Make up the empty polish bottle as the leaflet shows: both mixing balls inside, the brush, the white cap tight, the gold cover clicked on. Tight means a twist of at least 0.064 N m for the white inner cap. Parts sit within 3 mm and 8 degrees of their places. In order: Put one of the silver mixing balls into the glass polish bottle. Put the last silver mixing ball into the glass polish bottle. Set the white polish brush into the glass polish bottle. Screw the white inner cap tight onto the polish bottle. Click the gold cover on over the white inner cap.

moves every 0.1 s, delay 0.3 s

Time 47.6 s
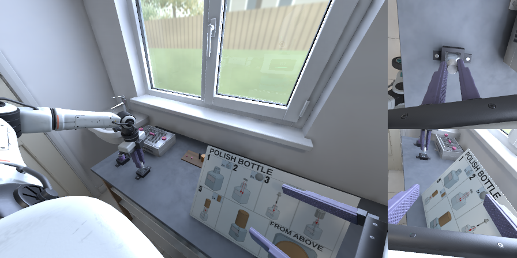C533 R544579288450544575578484561128e582608191 L430631365500600500545500589021e389535310

L499500500500552500500
L500501500501552500500e499502499
L500501500501552500500
L500500500500552500500
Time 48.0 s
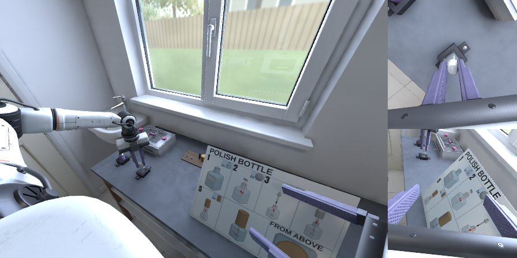C533 R544579288450544575578484561128e582608191 L430631365500600500595500532021e389534310

L500501500500552500500
L500501500500551500500
L500500500500551500500
L500501500500552500500
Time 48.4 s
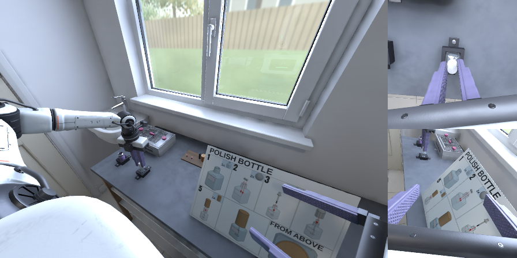C533 R544579288450544575578484561128e582608191 L430631365500600500589500455021e389535310

L500501500500552500500
L500501500500552500500
L500501500500552500500
L500501500500552500500
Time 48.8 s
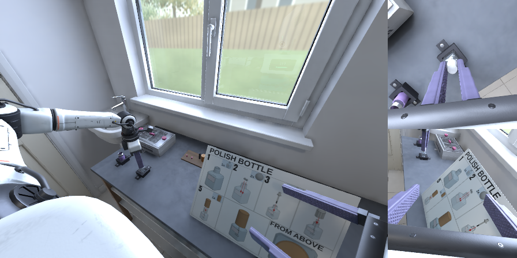C533 R544579288450544575578484561128e582608191 L430631365500600500532500405021e389535310

L500501500500552500500
L500501500500552500500
L500501500500552500500
L500501500500552500500
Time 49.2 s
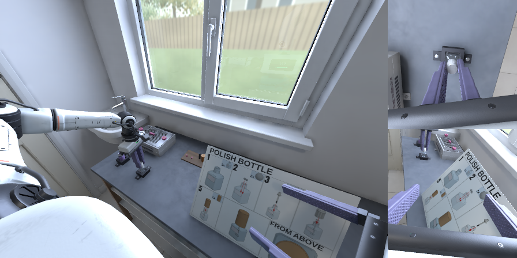C533 R544579288450544575578484561128e582608191 L430631365500600500456500410021e389535310

L500501500500552500500
L500501500500552500500
L500501500500550500500
L500500500500534500500
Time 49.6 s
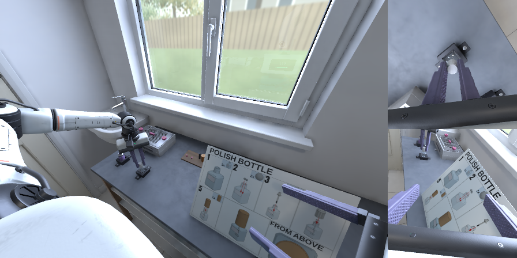C533 R544579288450544575578484561128e582608191 L430632365500600500405500468021e389535310

L500500500500514500500
hold
hold
L500500500500500500510
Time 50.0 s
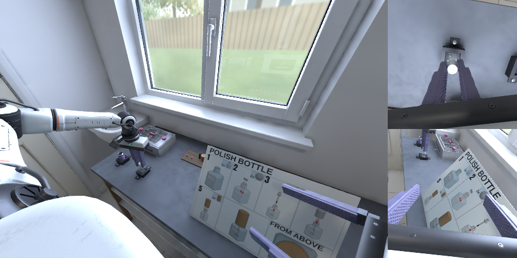C533 R544579288450544575578484561128e582608191 L430632365500600500404500527021e389535310

L500500500500500500508
hold
hold
L500500500500498500500
L500500500500482500500
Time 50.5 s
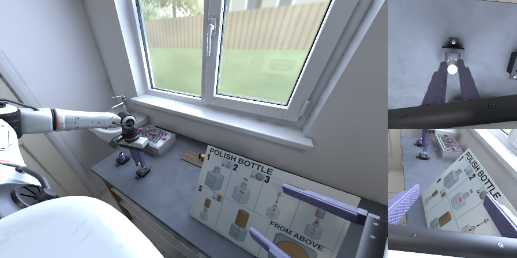C533 R544579288450544575578484561128e582608191 L430632365500600500404500528029e389535310

L500500500500462500500
L500500500500451500500
L500500500500448500500
L500500500500448500500
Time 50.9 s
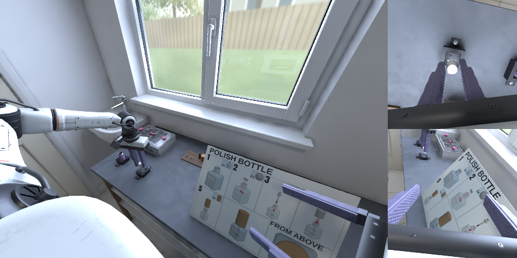C533 R544579288450544575578484561128e582608191 L430632365500600500400500500029e389535310

L500500500500448500500
L500500500500448500500
L500500500500448499500
L500500500500448499500
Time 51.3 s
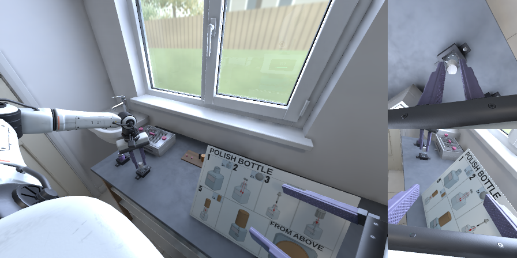C533 R544579288450544575578484561128e582608191 L430632365500600500429500429029e389535310

L499500500500448500500
L500500500500448500500
L500500500500449500500
L500500500500449500500
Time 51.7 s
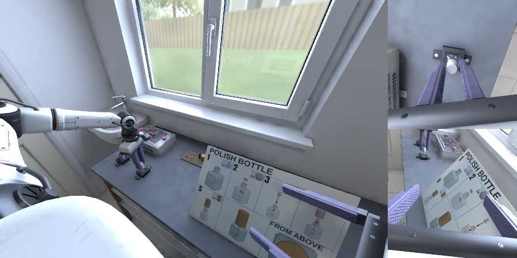C533 R544579288450544575578484561128e582608191 L430632365500600500500500400029e389534310

L500500500500448500500
L500500500500448500500
L500500500500448500500
L500500500500448500500e499504500
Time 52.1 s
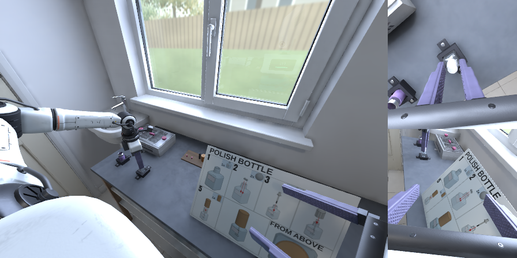C533 R544579288450544575578484561128e582608191 L430632365500600500571500429029e389534310

L500500500500448500500
L501500501500448500500
L500501500500448500500
L500500500500448500500
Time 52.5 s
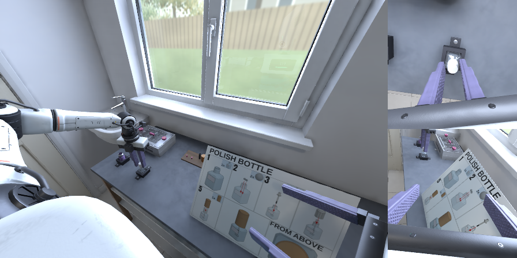C533 R544579288450544575577484561128e582608191 L430632365500600500600500500029e389536310

L500500500500448500500
L500500500500448500500
L500500500500449500500
L500500500500449500500
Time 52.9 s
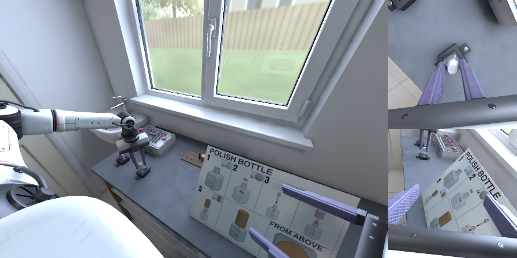C533 R544579288450544575578484561128e582608191 L430632365500600500570500571029e389535310

L500500500499448500500
L500500500499448500500
L500500499500449500500
L500500499500466500500
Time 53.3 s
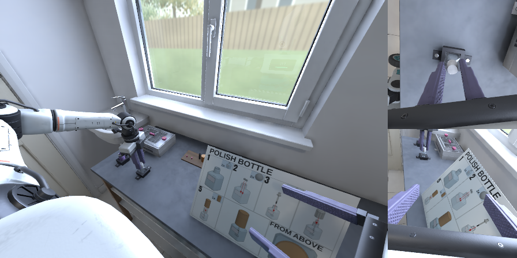C533 R544579288450544575578484561128e582608191 L430632365500600500500500600029e389535310

L500500500500487500500
hold
L500500500500500500485
hold
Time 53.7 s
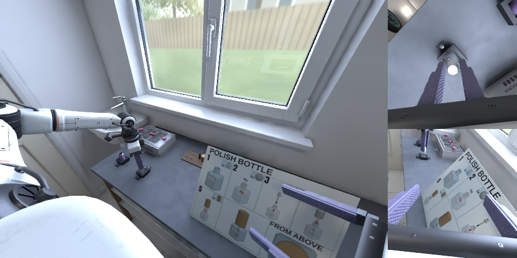C533 R544579288450544575578484561128e582608191 L430632365500600500452500587029e389535310

hold
hold
L500500500500501500500
L500500500500518500500
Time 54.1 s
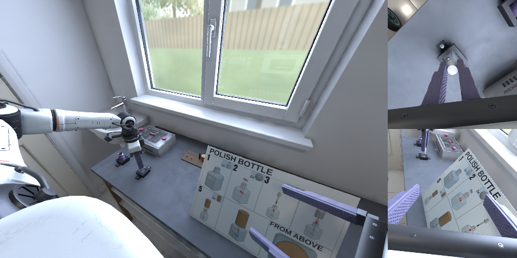C533 R544579288450544575578484561128e582608191 L430632365500600500451500587021e389535310

L500500500500541500500
L500500500500552500500
L500500500500554500500
L500500500500555500500
L500500500500555500500
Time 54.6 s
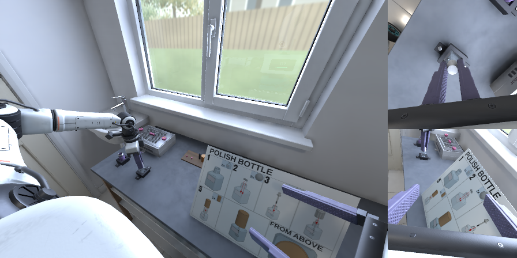C533 R544579288450544575578484561128e582608191 L430632365500600500489500599020e389535310

L500500500500554500500
L500500500500554500500
L500500500500555500500
L500500499500555500500
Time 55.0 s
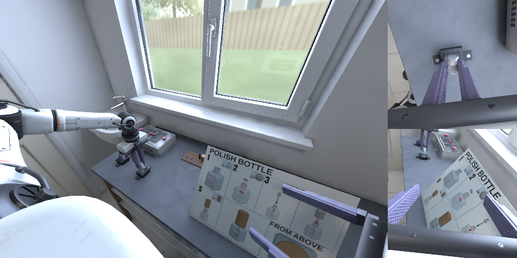C533 R544579288450544575578484561128e582608191 L430632365500600500566500575020e389535310

L500500499500554500500
L500500499500554500500
L500500499500555500500
L500500499500555500500
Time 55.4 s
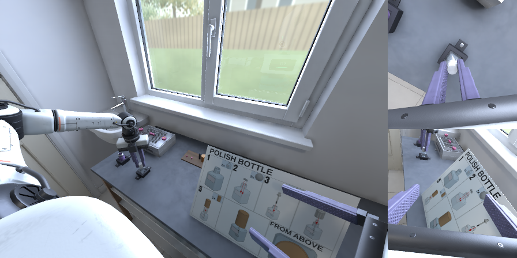C533 R544579288450544575578484561128e582608191 L430632365500600500600500503020e389535310

L499500499499555500500
L499500500499555500500
L500500500500555500500
L500500500500553500500
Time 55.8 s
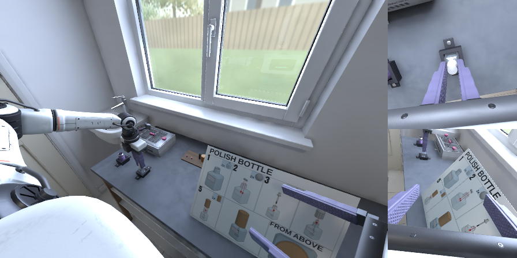C533 R544579288450544575578484561128e582608191 L430632365500600501570501429020e389535310

L500500500500536500504
L501501500500515500500
L500501500500504500500
hold
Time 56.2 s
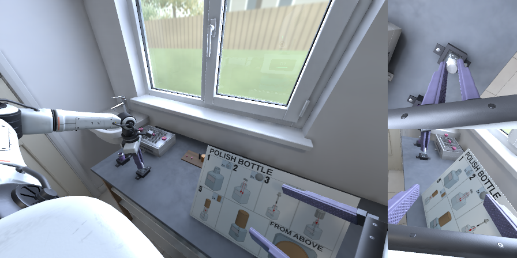C533 R544579288450544575578484561128e582608191 L430632365500600500500500400021e389535310

hold
hold
hold
L500500500500500500513
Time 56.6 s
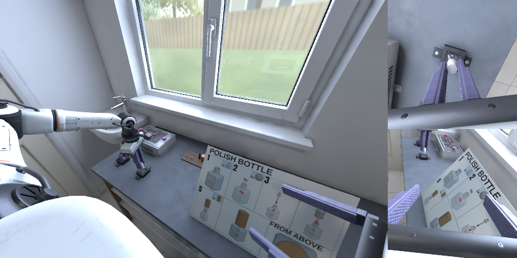C533 R544579288450544575578484561128e582608191 L430632365500600500493500400021e389535310

hold
L500500500
hold
L500500500500492500500
L500499500500473500500
L500498500500457500500
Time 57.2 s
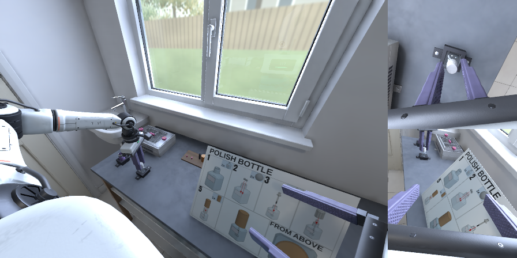C533 R544579288450544575578484561128e582608191 L430633365500600500493500400034e389535310

L500498500500451500500
L500498500500450500500
L500498500500450500500
L500498500500450500500
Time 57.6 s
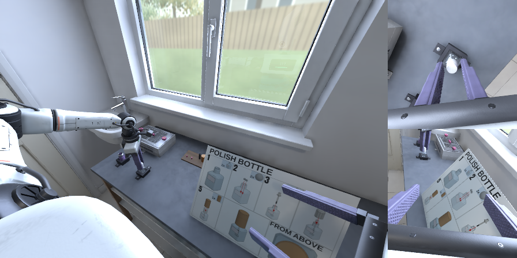C533 R544579288450544575578484561128e582608191 L430632365500600500538500408034e389535310

L500498500500450500500
L500495500500457500500e499501499
L500489500500477500500
L506483502501491499512
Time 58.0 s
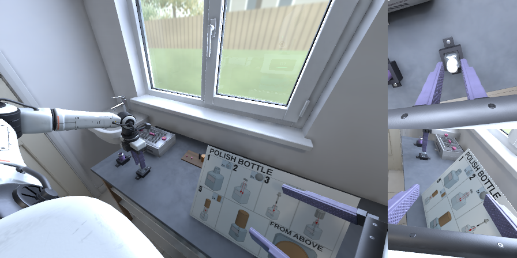C533 R544579288450544575578484561128e582608191 L430631365500600500591500459034e389534310

L519479505503491498500
L533480509504488498500
L544486512504488498500
L550491514504489498500
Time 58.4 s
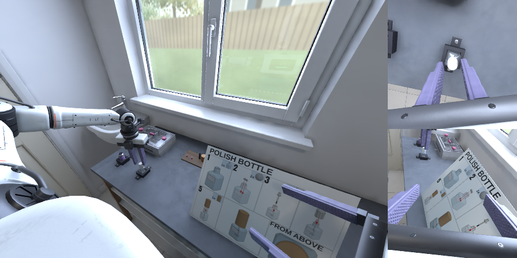C533 R544579288450544575578484561128e582608191 L432626366501600501600499492034e389533309

L551495514504491499500
L551497514503491499500
L552499514503491500500
L552502513503492500500
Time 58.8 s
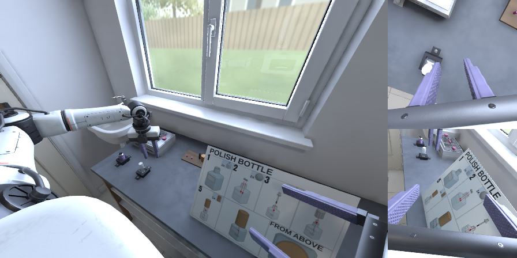C533 R544579288450544575578484561128e582608191 L452620371503600508600496509046e396551316

L552503513503492501500
L551504513503491501500
L551506513503491501500
L550508512503491502500
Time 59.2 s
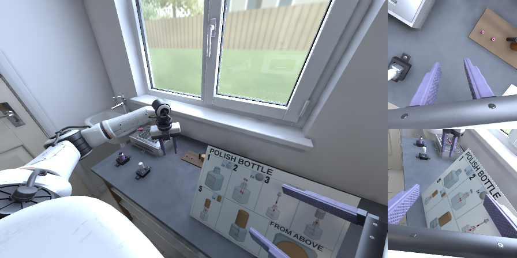C533 R544579288450544575578484561128e582608191 L474620377502599512598496522046e416567326

L550511511504490502500
L547514510504489502500
L541517508503488503500
L531517507503488503500
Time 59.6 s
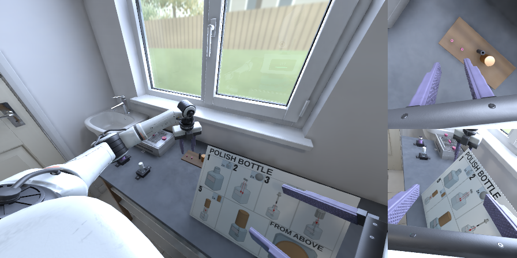C533 R544579288450544575578484561128e582608191 L496622383497599515593497535046e440571332

L517513504503491502500
L506508502502494501500
hold
L500501501501500500500
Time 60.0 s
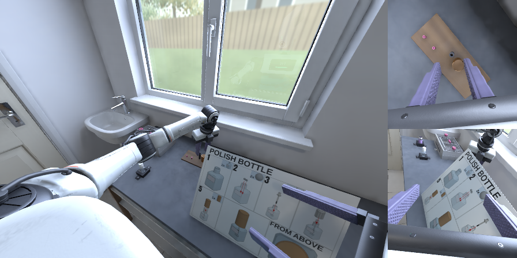C533 R543579288450544575578484561128e582608191 L512629386489598518586500551046e459572331

L500501500
hold
hold
L499506500
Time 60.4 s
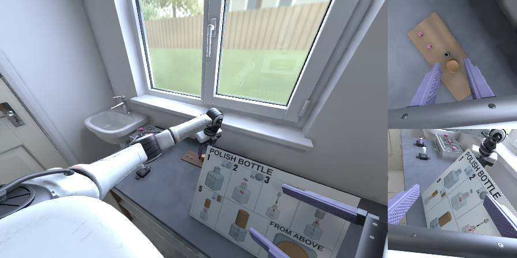C533 R544579288450544575578484561128e582608191 L513630386488597519584500554046e460572331

L499513500
L499516499
L500516499
L500513500
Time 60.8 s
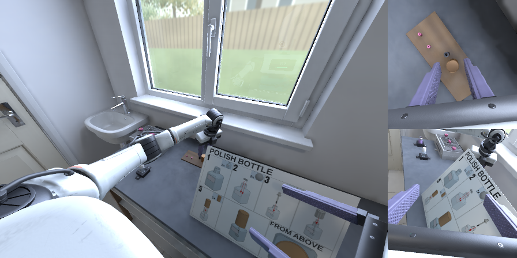C533 R544579288450544575578484561128e582608191 L513632386488597519584500554046e459573331

L500510500
L500506500
hold
hold
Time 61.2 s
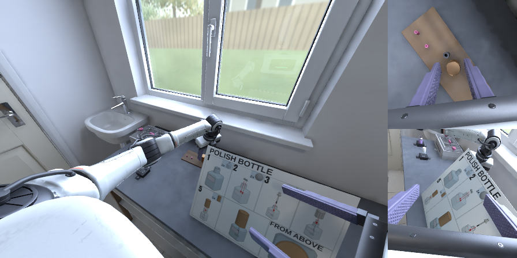C533 R544579288450544575578484561128e582608191 L513638386488597519584500554046e460575330

L500500500500500500460
L500500500500500500460
L500500500500500500460
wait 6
L500500500500500500474
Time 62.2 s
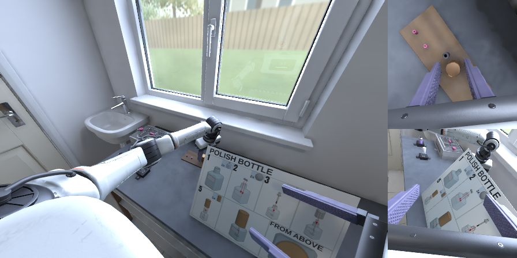C533 R544579288450544575578484561128e582608191 L513639386488597519584500554046e460575330

hold
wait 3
L498491498500501500500
L494482494500504499500
L484476487500506498500
